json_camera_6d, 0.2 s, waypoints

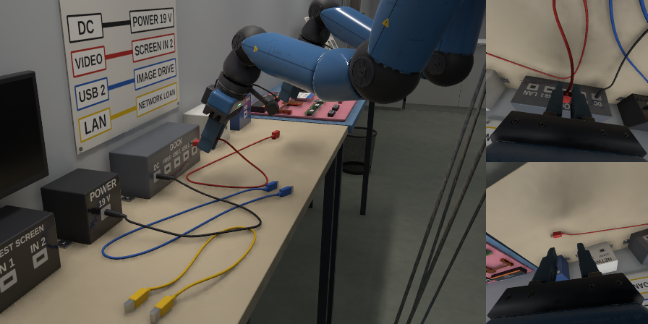R 118 -173 1290, -33 81 49, -51 28 -81, 40. L -73 -39 1047, -40 81 42, -32 31 -90, 19. Base. Camera 389, 0 -95 -33
{"right": {"position": [0.118, -0.173, 1.290], "rotation": [0.791, 0.519, -0.324, -0.514, 0.277, -0.812], "gripper": 0.040}, "left": {"position": [-0.073, -0.039, 1.047], "rotation": [0.856, 0.498, -0.138, -0.323, 0.307, -0.895], "gripper": 0.019}, "base": [0.000, 0.000, 0.000]}

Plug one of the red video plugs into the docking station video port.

{"right": {"position": [0.117, -0.173, 1.290], "rotation": [0.792, 0.518, -0.324, -0.514, 0.277, -0.812], "gripper": 0.040}, "left": {"position": [-0.088, -0.021, 1.022], "rotation": [0.854, 0.501, -0.139, -0.330, 0.317, -0.889], "gripper": 0.000}, "base": [0.000, 0.000, 0.000]}
